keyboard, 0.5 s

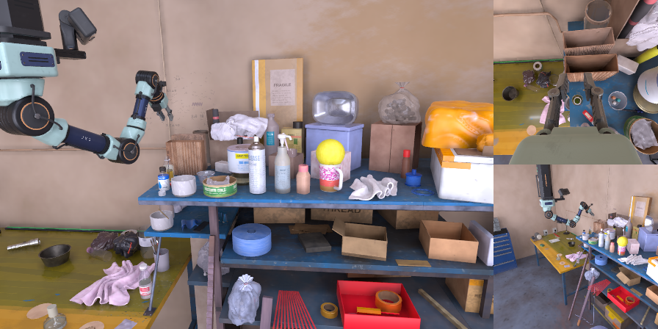R -374 140 1523, 10 71 69, 99 0 -15, 28. Base. Camera 1703, -1 24 97, 100 4 0

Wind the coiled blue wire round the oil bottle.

B 7 -123 0.0
